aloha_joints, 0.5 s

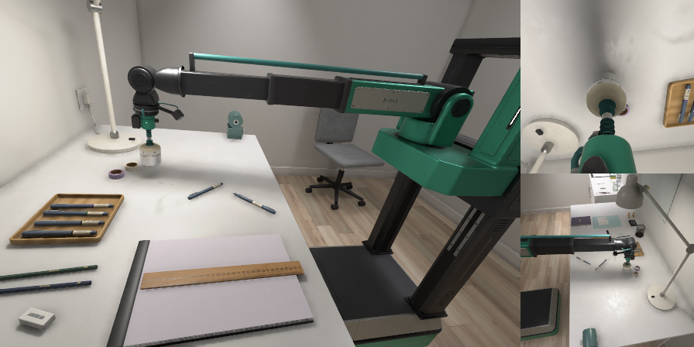R joints 5 87 196 223 0 -87 -7, 945 -72 844, 0 0 -100, -4 100 0, 0. Torso joints 577. Camera 766 670 1146, -22 -86 -45, -98 18 13
[0.080, 1.527, 0.196, 0.223, 0.000, -1.523, -0.117, 0.00, 0.577]

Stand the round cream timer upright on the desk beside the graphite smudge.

[0.155, 1.521, 0.142, 0.168, -0.001, -1.518, -0.192, 0.00, 0.577]
